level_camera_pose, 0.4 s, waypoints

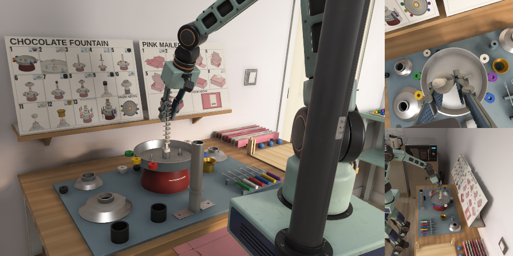R -67 261 996, -25 90 36, 82 0 58, 24. Base. Camera 1358, 1 29 96, 100 -5 0
R483565499475590536582500558024 B500500500

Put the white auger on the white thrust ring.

R483568499475590536581499558000
